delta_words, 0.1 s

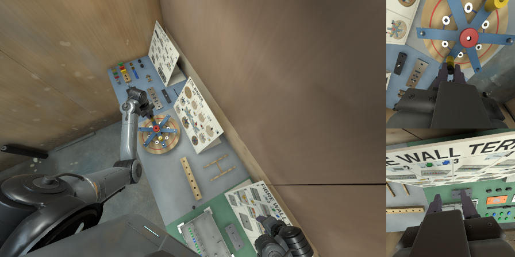R 313 741 -161, 0 100 0, 52 0 -86, 46. L -270 790 407, 0 100 0, -64 0 -77, 17. Base. Head 29 68. Camera 969, 0 93 38, 100 0 0

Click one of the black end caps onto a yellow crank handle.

R right 0 L down 9 close 17 E499500
